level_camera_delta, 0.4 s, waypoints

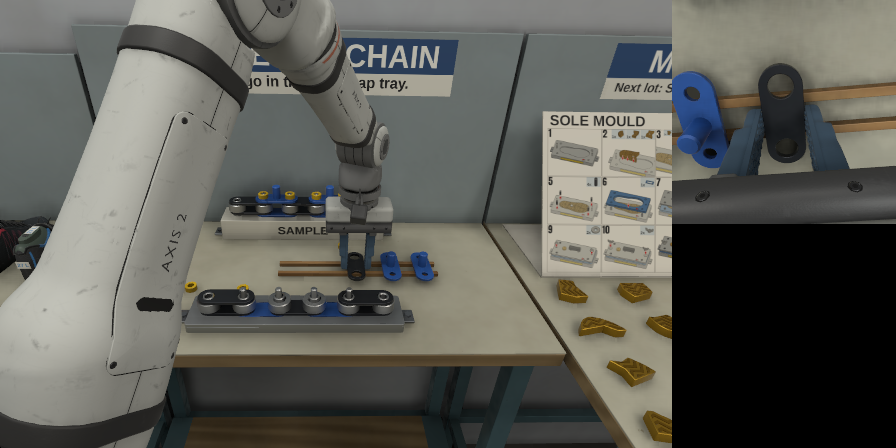R 45 436 623, 0 100 0, -100 0 -2, 32. Camera 457, 1 50 87, 100 -2 0

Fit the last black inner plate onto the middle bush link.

R499485498500511500497
